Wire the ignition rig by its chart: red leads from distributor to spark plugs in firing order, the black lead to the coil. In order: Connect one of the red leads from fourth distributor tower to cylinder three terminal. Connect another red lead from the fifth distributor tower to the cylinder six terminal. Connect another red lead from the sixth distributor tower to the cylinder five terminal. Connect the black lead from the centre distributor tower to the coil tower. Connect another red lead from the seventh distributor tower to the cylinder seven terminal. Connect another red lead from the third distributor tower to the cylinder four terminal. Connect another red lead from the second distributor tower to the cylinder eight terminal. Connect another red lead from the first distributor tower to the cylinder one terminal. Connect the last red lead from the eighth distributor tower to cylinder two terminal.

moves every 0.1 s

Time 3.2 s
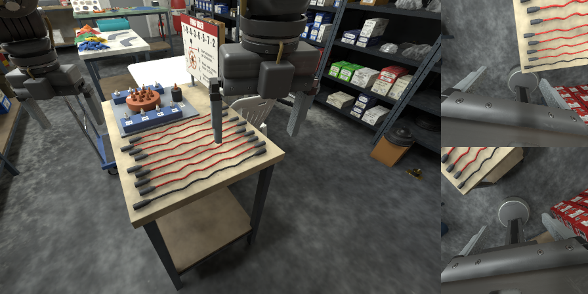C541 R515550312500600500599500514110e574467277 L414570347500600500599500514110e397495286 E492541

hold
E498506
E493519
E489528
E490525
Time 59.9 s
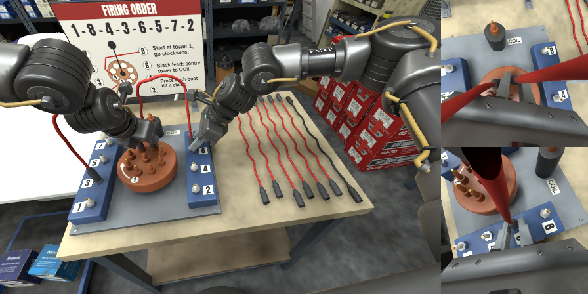C547 R479610351443582501502500600018e578539341 L452602351513584552597501475018e388524300 E490548

hold
R500506500 L500507500
R500501500499500497510 L500501500497501500510
R500500500499500497507 L500500500497501500507
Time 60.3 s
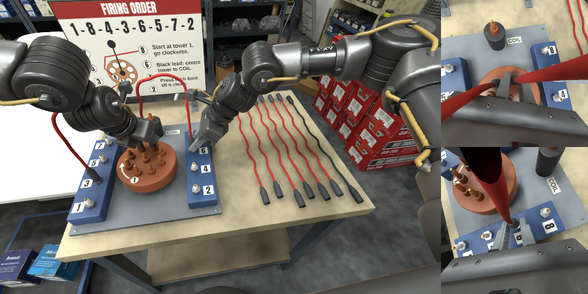C548 R480610350444583500502501600028e578538339 L452602350513585550597501474018e388523299 E490548

hold
hold
R502495500 L499497498
R512480501500499500500 L496482490498500500500
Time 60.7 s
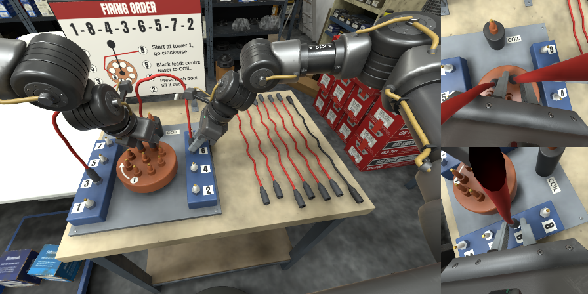C548 R480609350445584500502501600025e578537339 L452601349513586549596500474025e388523299 E490548

R523464502501499499505 L496465480496501501500
R525462506505495496500 L504456471496505501500
R520473511509491492500 L514458467497510501500e502468482
R512482519511488490500e487469493 L519459469498513501500e502468481
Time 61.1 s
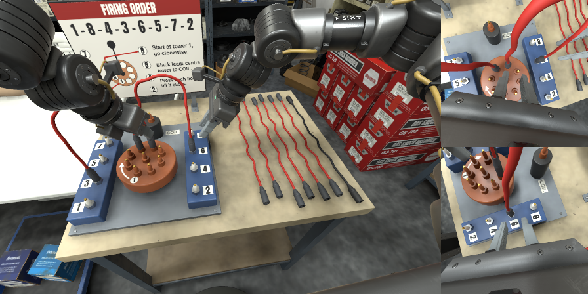C548 R488596354451587503494493600030e582527337 L454585339516588545594500466025e386512293 E490548

R508488522512487489500 L519459474499514500500e503470481
R507488521512487489500 L514455483499510500500
R508488520513487489500 L508450490500506500500
R508487520513487489500 L504446496
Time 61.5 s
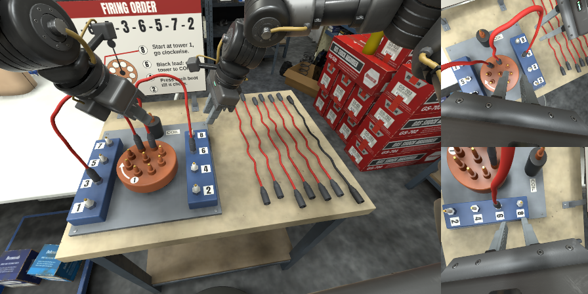C548 R492591362463592510474479594030e576517334 L460566332521588542589500454025e387501285 E490548

R508488521513487489500 L502446499
R508488521513488489500 L500446501e508474479
R508488521513488489500 L501448501499501500531e510474480
R508488521513488489500 L509450499499505500500
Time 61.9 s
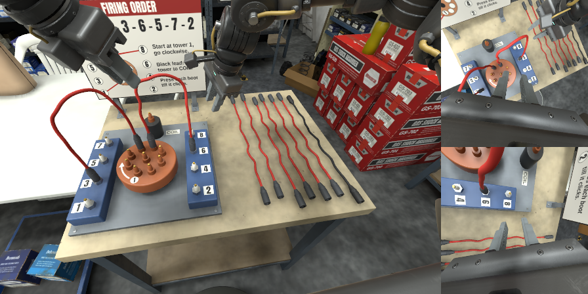C548 R495586370474594521455469583030e569509331 L460545332522589541588500453025e390490276 E490548

R508488521513487489500 L519458498499510501500
R508492522512487489500 L527473498500514501500
R509495525512488489500 L530489498499517501500
R509500526513488489500 L532498498499518501500
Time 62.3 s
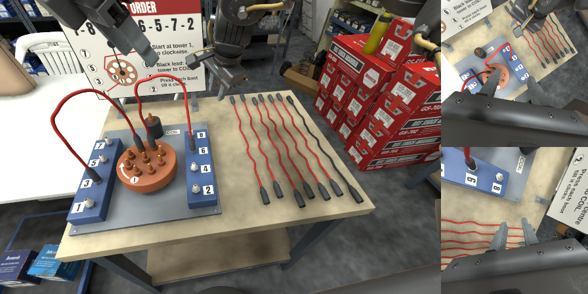C548 R498583380483593533436465568030e563505328 L470536331528589535578500437056e396485276 E490548

R509502527513487489500 L532500497499519501500
R509505526513487489500 L533500497499519501500
R510508527513488489500e490501500 L533500496499518501500
R510513528513487489500 L533500496499518501500
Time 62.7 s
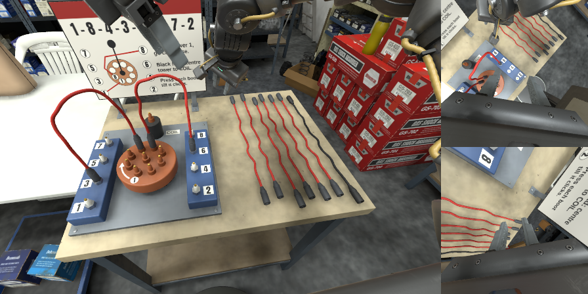C548 R502586390490588547420465549030e559505328 L483536330534590526559501419056e404485281 E490548

R510516530513487489500e496513507 L532501496499519501500e522498508
R510518530512487490500e503523512 L532501497499519501500e523498507
R511520531513488490500e507529515 L532500497499518501500
R512521532513488489500e509533516 L533500497499518501500
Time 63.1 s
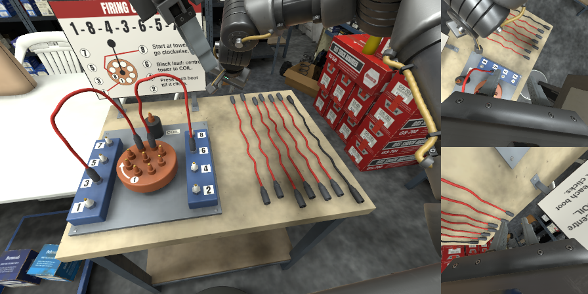C548 R506593402493580559409471528030e560512332 L496536328538591515537500407056e414484284 E490548

R511521532513488489500e508531514 L530500497499517500500
R510521531513487489500e509532513 L519500498500512500500
R510521531513487489500e510529510 L507500499
R509521531513487489500e511532510
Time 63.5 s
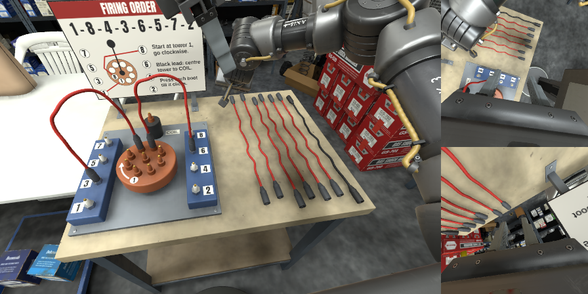C548 R510601415493570571402482508030e562524337 L502536328539591509524500403056e421484286 E490548

R509520531513487490500e510530509
R509521531513487490500e513533508
R509521530513487490500e514535507 L500500500
R506522528510490492500e510536505
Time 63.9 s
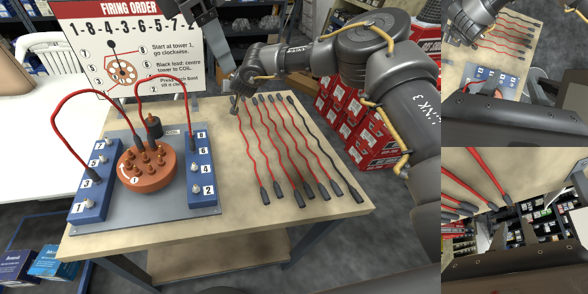C548 R513610427489559580401497489030e567537340 L502536328540591510524500403056e421484286 E490548

R503522524506494495500
R500514515503497498500
hold
hold
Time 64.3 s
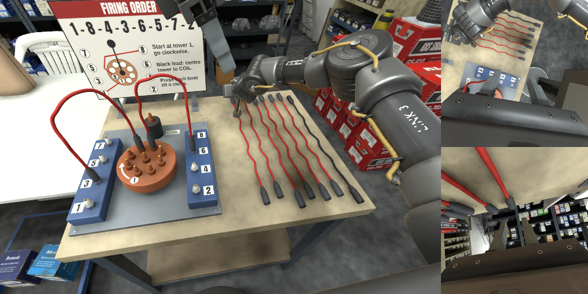C548 R514615432488556582401501485030e567545341 L502536328540591510524500403056e421484286 E490548

hold
hold
hold
R498514506
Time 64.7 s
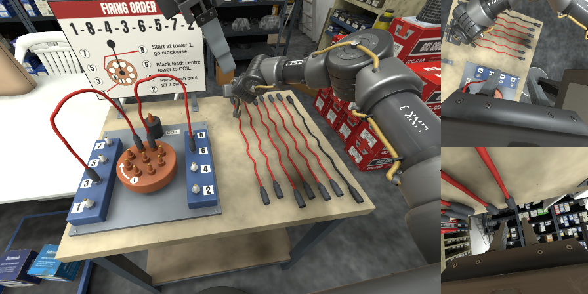C548 R514615432488556582401500485030e567545341 L502536328539591510524500403056e421484286 E490548

R498526510500501500500e492529501
R498532508e492533500
R500524504
R500515500
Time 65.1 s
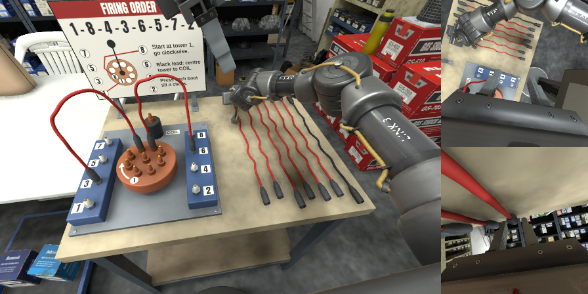C548 R513626435489556582401500486030e564555341 L502536328539591509524500403056e421484285 E490548

R500508499
hold
hold
hold
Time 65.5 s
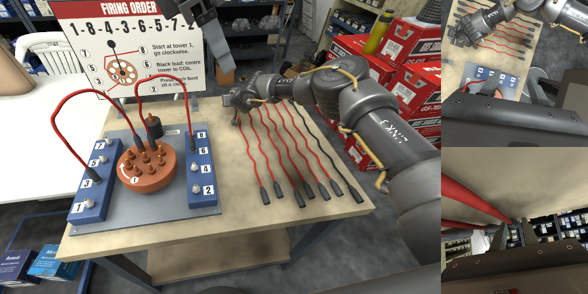C548 R513627435488556582401500486030e563557342 L502536328540591510524500403056e421484286 E490548

R500500500500500500470
hold
hold
hold
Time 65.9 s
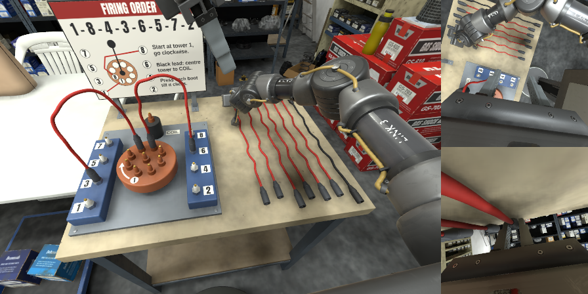C548 R513627435488556582401500486018e563557342 L502536328540591510524500403056e421484286 E490548

hold
hold
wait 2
R505478497498502502500
R509456493496504503500
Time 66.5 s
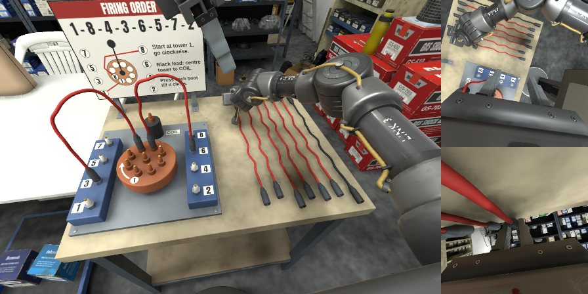C548 R514622434489557582401499487018e564555341 L502536328540591509524500403056e421484285 E490548

R511439491495505505500
R511441488494506505500
R511442486493507506500e514459494
R510443483491508507500e510459493
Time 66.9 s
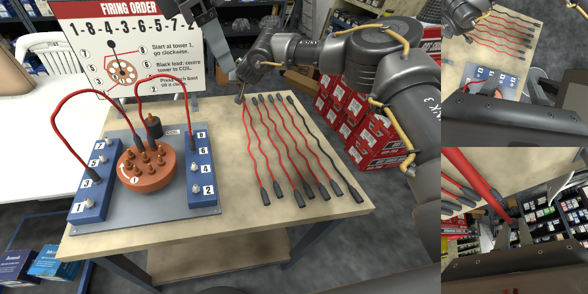C548 R518600430491562578401491496018e572540341 L502536328540591510524500403056e421484286 E490548

R510444480490510509500e508461492
R509444478489511510500
R510446476488512510500
R511448475488512510500
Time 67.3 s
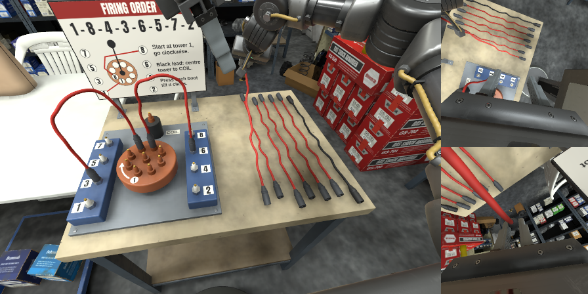C548 R522578421493572569403478512018e575525337 L502536328540591510524500403056e421484286 E490548

R512451475487513511500
R513457476487513511500
R515464476487513511500e502470487
R517472477487513511500e505469484
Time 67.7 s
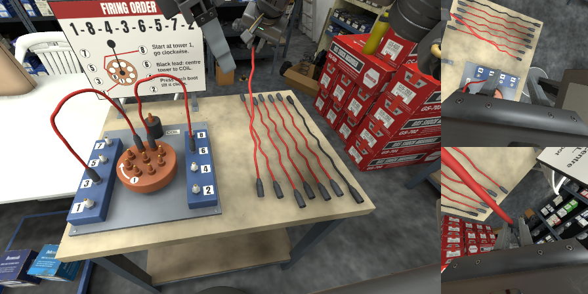C548 R528563412492581558411468533018e577514332 L502536328540591509524500403056e421484286 E490548

R520478478487513511500e508472484
R521484479487513511500e510478486
R522491480487513511500e514482486
R523496481487512511500e516485487
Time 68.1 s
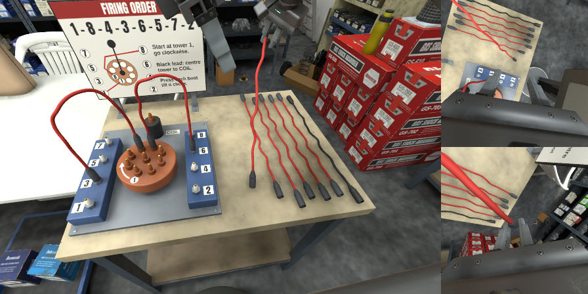C548 R536557404489589545424463554018e581505327 L502536328540591510524500403056e421484286 E490548

R523497481487512511500e518488488
R523497480487512511500e519490488
R523498480487513511500e520495490
R524500480487513511500e522498491 L501503500
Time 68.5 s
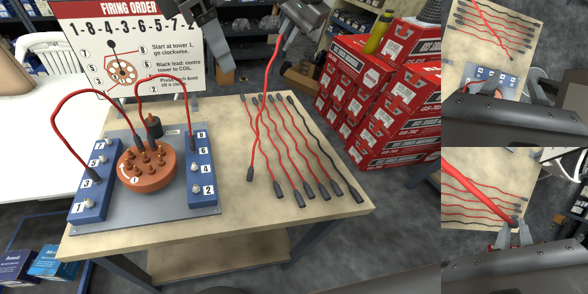C548 R545556396481593532441464572018e589501322 L502536328540591510524500403056e421484286 E490548

R524501481487512511500e523500491 L508520505499500502500
R526504480487512511500e527503491 L515540510499500504500
R528508480488512511500e530507491 L520553514499500505500
R530512480487513511500e533509489 L521555514499500505500
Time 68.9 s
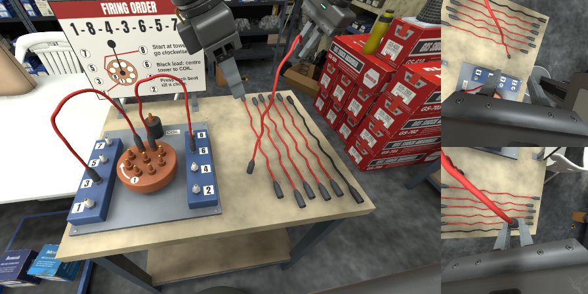C548 R556558388471594520459469586018e600502318 L508551332535593508524500403056e427489292 E490548

R530515479487512511500e534512489 L520554513499500504500
R530516477487512511500 L519554513499500504500
R530518477488512511500 L519554513499500504500
R531519478487513511500 L520554513499500505500
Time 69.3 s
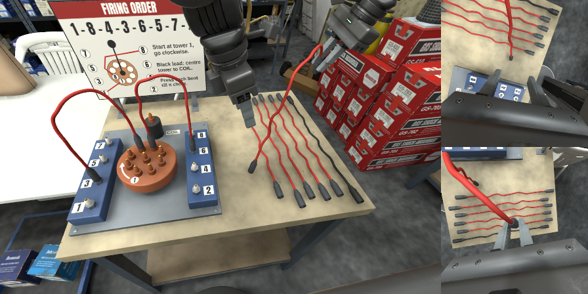C548 R569566379459591509481482596018e618511313 L517576338528596506524499403056e442502303 E490548

R533520478487513511500 L521554513499500505500
R533520478487512511500 L520553513500500504500
R532519478488512511500 L515548510500500503500e527527510
R529517479488511511500 L509540506500500502500
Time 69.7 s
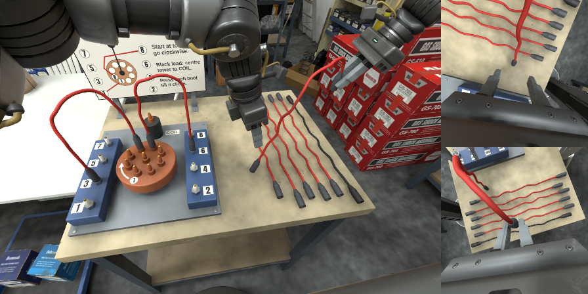C548 R580573372448585503497495600018e627518308 L523593341524597505524499403056e451511306 E490548

R518511486492508507500 L503524503
R507504494
hold
hold
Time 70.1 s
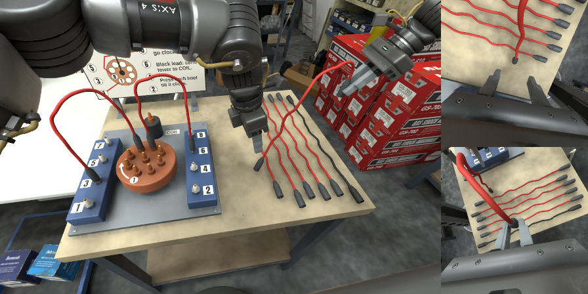C548 R584575369444583501502500600018e632522305 L523597342524597505524499403056e453515308 E490548

hold
hold
hold
R501499500 L501499500
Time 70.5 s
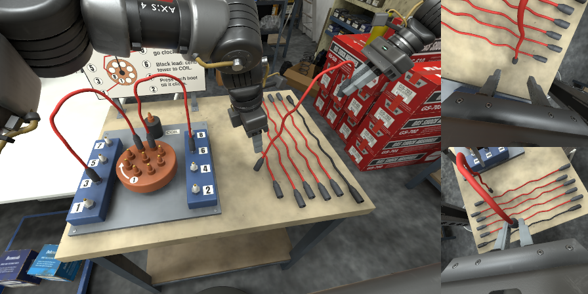C548 R584575369444583501502500600018e632522306 L523597342523597505524499403056e453515308 E490548

hold
hold
hold
L505519501499499498484
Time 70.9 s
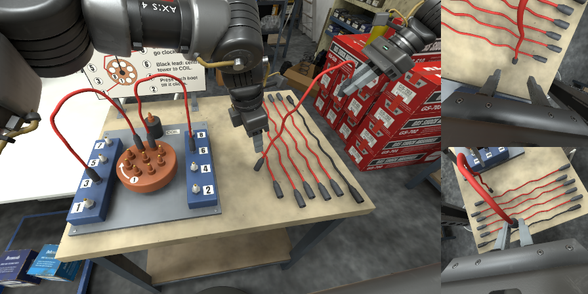C548 R584575369444583501502500600018e632522306 L524597342524597505524499403056e453515308 E490548

R500500500 L510537502498499496478
L512549502497500495500
L512546503498500495486
L512542502
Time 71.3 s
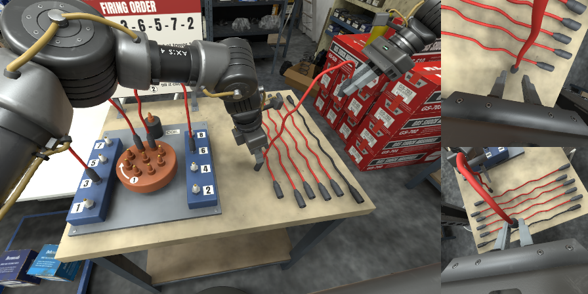C548 R584575369444583501502500600018e632522305 L529617343530595502524494403032e455531313 E490548

L511533500e509524504
L507523500e509514501
L505514500
hold
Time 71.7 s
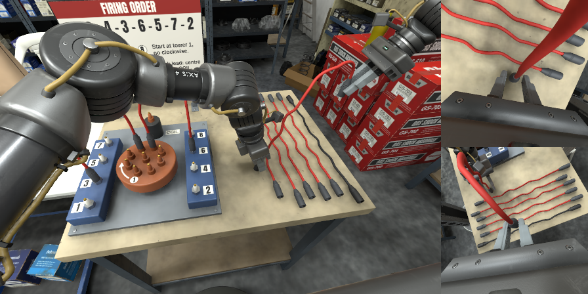C548 R584575369444583501502500600018e632522306 L531624343530595502524495403032e458535313 E490548

hold
L499500500
L499500499500500499468
hold
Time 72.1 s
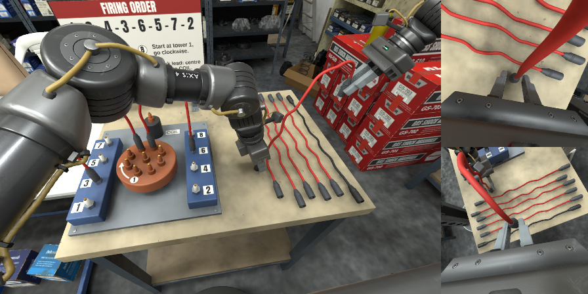C548 R584575369444583501502500600018e632522306 L531624343531595502524495403026e458536314 E490548

L500499500500500500500
hold
hold
hold
hold
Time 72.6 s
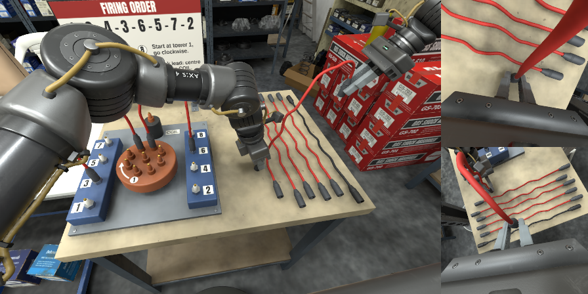C548 R584575369444583501502500600018e632522306 L531624343530595502524495403018e458535313 E490548

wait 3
L499500499
hold
L499500500
hold
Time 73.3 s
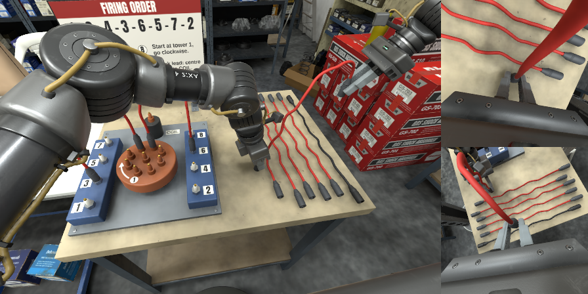C548 R584575369444583501502500600018e632522306 L531624343530595502524495403018e458535314 E490548

hold
hold
R493492497500502501500e502494495 L498476499501500498500
R487485495500503501500e502490493 L496452499501500497500
R483480493500504500500e502490492 L493435499502500496500
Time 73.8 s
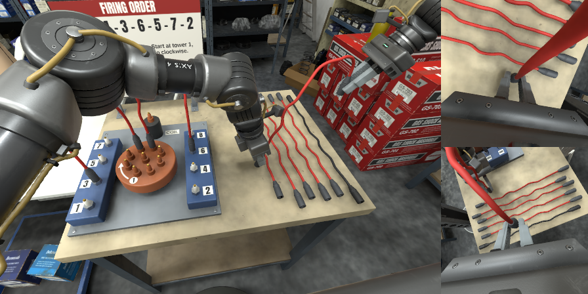C548 R582573368444583502504500600018e632520303 L530616343532595503524495403018e454530312 E490548

R482481492500505500500e501493495 L493436497501500497500
R482481494500505500500 L494438498501500497500
R484482495499505500500 L496439499501500496500
R485482495500504500500 L496439499502500496500
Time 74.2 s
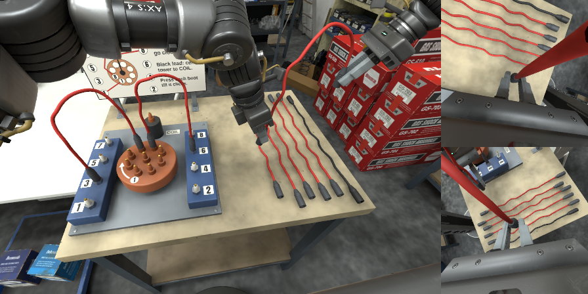C548 R575565366445583506511500599018e633518302 L528591343536593505524496403018e448515309 E490548

R483482494500504500500 L495437499502500496500e487464484
R482481493500504500500 L494437498502500497500e490465482
R481480493499505500500 L494437498501500496500e491467481
R473473491499507501500 L492440499501500496500
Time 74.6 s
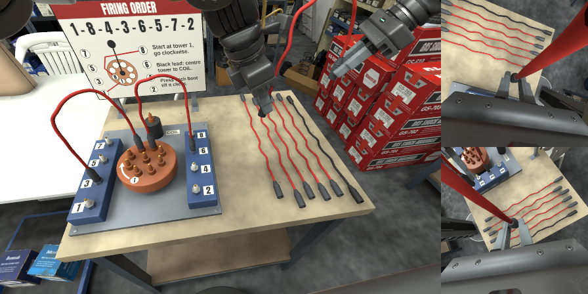C548 R569558364445583509517501598018e632515301 L526566342541591508524497403018e443502303 E490548

R463467488500509501500 L488444500501500496500
R453466484500510500500 L479451499502500497500
R448469482500509500500 L471458498502500497500
R444476481499508500500e480479506 L461467499502500497500
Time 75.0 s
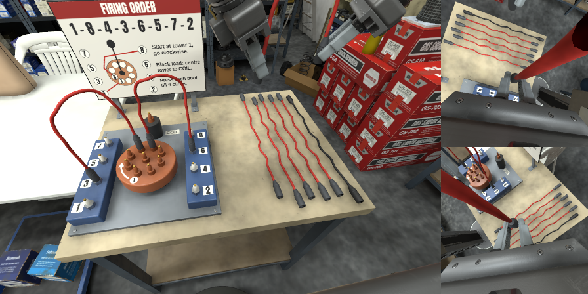C548 R552546358447583516530501595018e627509302 L519546342545589510524499403018e435493296 E490548

R444483482499507500500 L454478500
R444491482499506500500 L447487500500500498500
R446496482500504501500 L443494499500500498500e447500488
R448498482500503501500 L439499499501501498500e445503486
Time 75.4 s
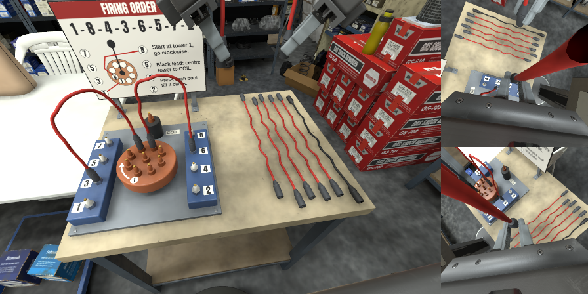C548 R530541351449583520538501593018e618502306 L499540342548587511524499403018e417491292 E490548

R449499483500503500500 L438500499501501498500e448504484
R450499483499503500500 L438500499e451506482
R450500484500503500500 L439500499500500499500e455506481
R451500484500503500500 L439500500501499499500e458507479
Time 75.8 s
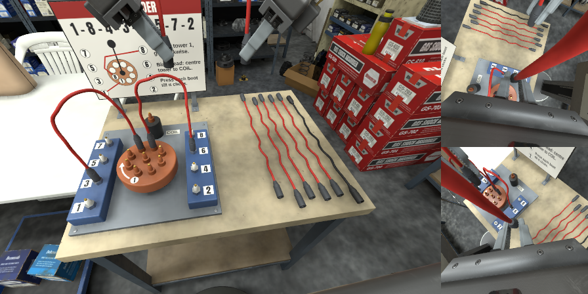C548 R511541344450584522542502591018e605496311 L475540341551585512524499403018e397493285 E490548

R451500483500503500500 L440500500501500498500e461507477
R451499483500503501500 L438500499
R451499483500503501500 L438499499501500499500
R451500484500503500500 L439499499501499499500
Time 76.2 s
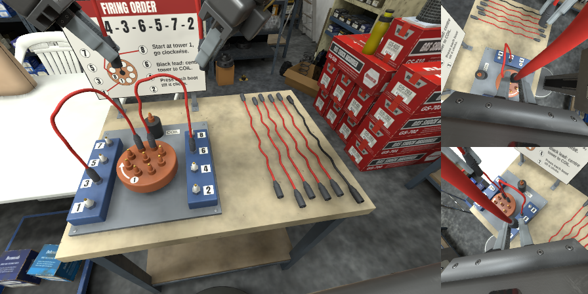C548 R491541338450583524546502589018e588491314 L450540341553584513524500403018e382496276 E490548

R451501484500503500500 L440501499501500498500
R448504483500503500500 L440505499
R448512482500503500500 L441512500500500499500
R454528485500503500500 L451527500501500499500e479514487
